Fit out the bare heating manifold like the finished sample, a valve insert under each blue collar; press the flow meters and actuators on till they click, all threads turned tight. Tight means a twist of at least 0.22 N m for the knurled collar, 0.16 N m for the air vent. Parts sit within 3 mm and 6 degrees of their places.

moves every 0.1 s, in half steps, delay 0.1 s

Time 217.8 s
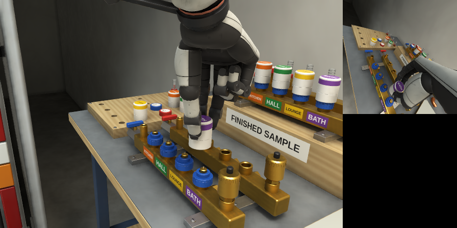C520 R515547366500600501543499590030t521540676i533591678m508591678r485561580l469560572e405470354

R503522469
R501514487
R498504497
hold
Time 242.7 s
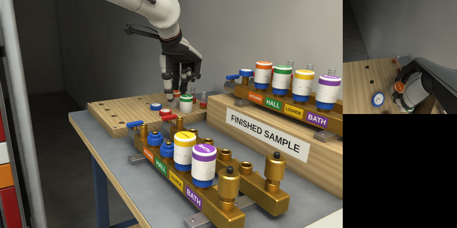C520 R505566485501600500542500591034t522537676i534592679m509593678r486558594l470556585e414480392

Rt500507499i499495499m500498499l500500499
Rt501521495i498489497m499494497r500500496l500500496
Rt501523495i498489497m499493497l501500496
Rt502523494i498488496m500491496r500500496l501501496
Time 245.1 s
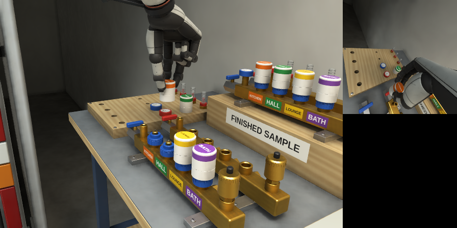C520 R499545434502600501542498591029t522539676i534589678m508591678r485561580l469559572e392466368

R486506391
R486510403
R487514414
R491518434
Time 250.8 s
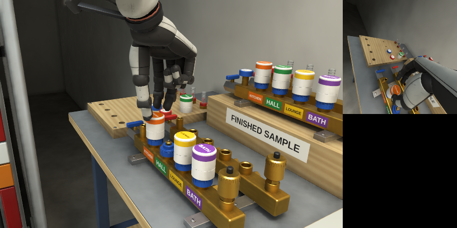C520 R494548403501600500539499592049t521531677i534601678m509602678r486556592l470555583e384465362

R523480572500478500500
R526486591500470500500
R528490597500468500500
R530494601500468500500
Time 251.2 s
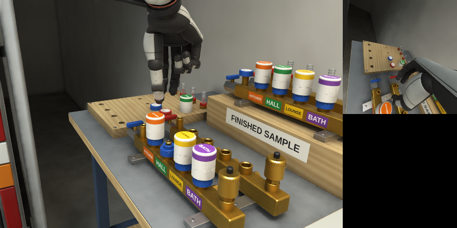C520 R499545419501600500523500597050t521530677i534602678m509602678r486557594l469556585e393466365

R530496601502468499500
R530500601503466501500
R530502601503466501500
R530506601502468499500
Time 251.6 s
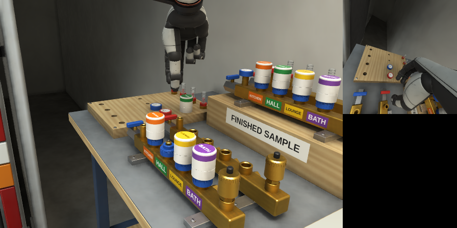C520 R505544441500600499498501600050t521530677i534602678m509602678r486557594l469556585e411474374

R528510597503470498500
R524516585504472499500
R524520573503474501500
R523528565502476499500
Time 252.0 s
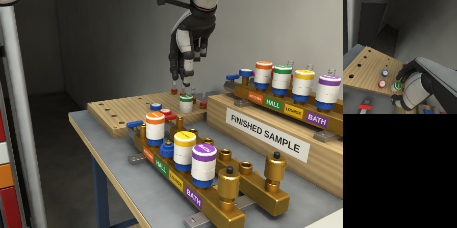C520 R511547461500600499475501597050t521530677i534602678m509602678r486557594l469556585e429488386

R518540558502476499500
R513544540502480499500
R506540520502488499500
R502526506502494499500
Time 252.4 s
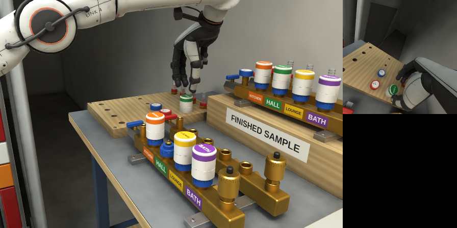C520 R515556472501600499459501591050t521530677i534602678m509602678r486557594l469556585e442509397

hold
hold
hold
hold
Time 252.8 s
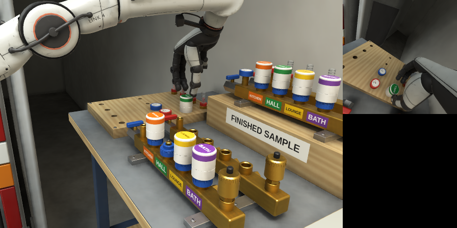C520 R515558473501600500458501591050t521530677i534602678m509602678r486557594l469556585e443511398

hold
R499512496
R499524496
R498528497
R498526497
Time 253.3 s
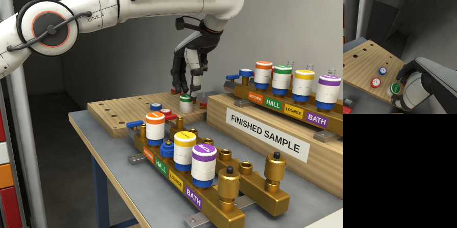C520 R515561472501600500458501591050t521530677i534602678m509602678r486557594l469556585e442510397

R499520498
R499514498
R499506498
hold
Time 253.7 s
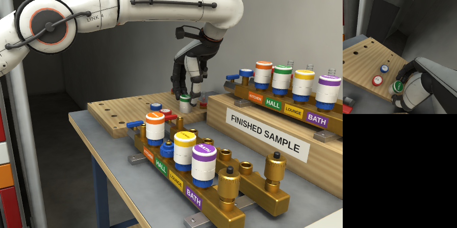C520 R515566472501600500458501591050t521530677i534602678m509602678r486557594l469556585e442509397

R499498498
Rt500504500i500497500m500497500
R497498499t500506500i500495500m500495500
Rt500506500i500495500m500495500
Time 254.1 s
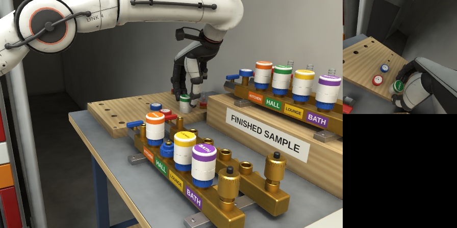C520 R515566472501600500458501591046t521533677i534600678m509600678r486557594l469556585e442509397

Rt500505500i500495500m500495500
Rt500505500i500495500m500495500
Rt500505500i500495500m500495500
Rt500500499i499500500m500495500
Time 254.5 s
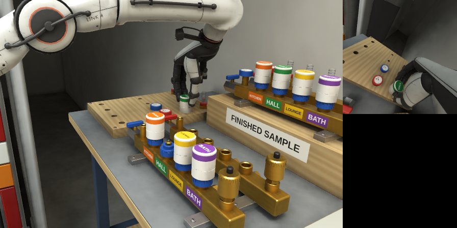C520 R515566472501600500458501591034t521538677i534595678m509594678r486557594l469556585e442509397

Rt501507498i499496499m500497499
Rt502521494i499490497m500493496r500501497l501500497
Rt503532490i498485495m500488494r500500496l501501496
Ri498485496m499487495r500500496
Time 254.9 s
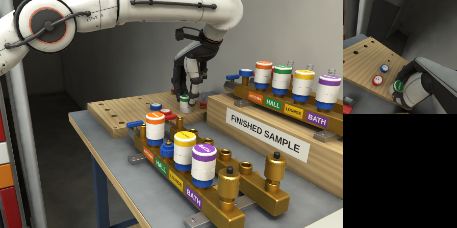C520 R515566472501600500458501591031t521540676i534593678m509592677r486557591l470556582e442509397

Rt503530491i498485496m499487495r500500496l501501496
Rt503531491i498484496r500500496
Rt503531490m500486495r500501496l500501497
Rt504531490i497483495r500501496l500501497
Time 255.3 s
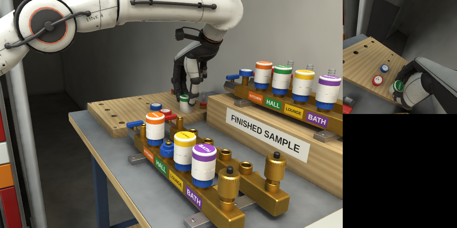C520 R515566472501600500458501591030t521541676i534593678m509592677r486557586l470557578e442509397

R499496498t504532489m500485494r499501496l500501497
R495482496500502500500t504533489i497482495r499501496l500501497
R492468496500506500500m499484494l500501497
R485466496500518500500
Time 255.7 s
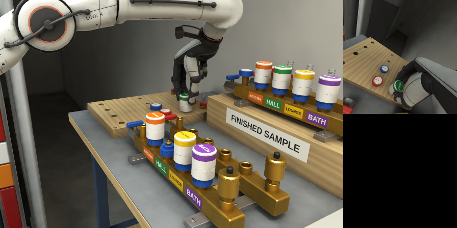C520 R515564472501600500459501591030t521541676i534593678m509592678r486558582l469559574e441508397

R478476493500530500500i497482494r500502498
R474482491500536500500
R473484489502538499500
R472488490502538499500
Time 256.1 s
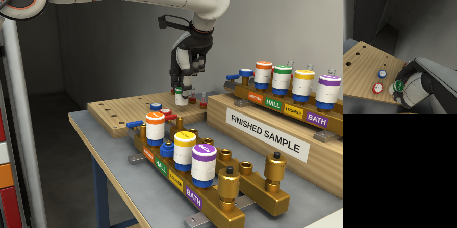C520 R510559470500600500484500599030t521541676i533593678m508592678r486560580l469559573e429490391

R470490489502536499500
R470492489500536500500
R470492489499536498500
R469494490501536497500
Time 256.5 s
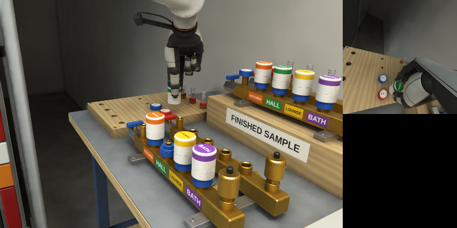C520 R505558469500600500509500600030t521541676i533593678m508592678r486560580l469559573e419481386

R469494490501536497500
R470496489500536500500
R472494490500534500500
R472496490499536498500
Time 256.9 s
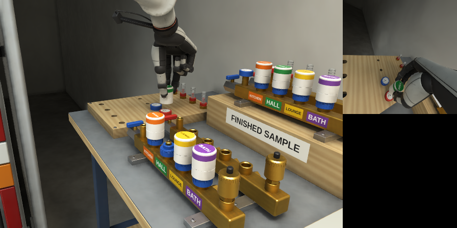C520 R498558467500600501536499593030t521541676i533593678m508592678r486560580l469559573e407473381

R472496490499536498500
R470498489497536499500
R472498488497536499500
R472498490500536500500
